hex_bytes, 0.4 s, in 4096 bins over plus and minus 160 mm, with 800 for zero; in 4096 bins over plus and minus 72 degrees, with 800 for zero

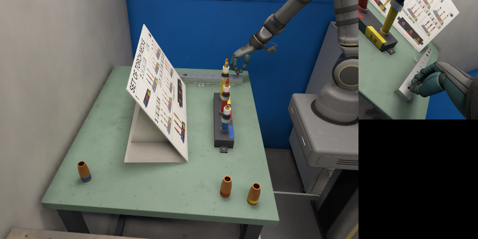R 244 565 988, 0 100 0, -100 0 8, 3, tips 13 31 105, 20 46 105, 6 48 105. Base. Camera 627, 0 64 77, 100 0 0

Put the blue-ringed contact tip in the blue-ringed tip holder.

A4A8824047FF7FB60CFFF800800800800800800800800800800800800
